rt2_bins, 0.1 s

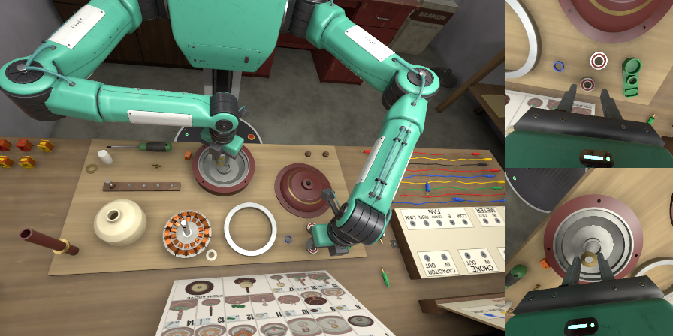R 467 -8 76, 0 0 -100, 49 87 0, 33. L 730 265 63, 1 -1 -100, -2 100 -1, 47. Base. Camera 848 -26 694, -49 16 -86, 6 99 15

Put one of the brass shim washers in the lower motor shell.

0 128 130 124 128 128 128 192 128 128 128 128 128 128 145 128 128 128
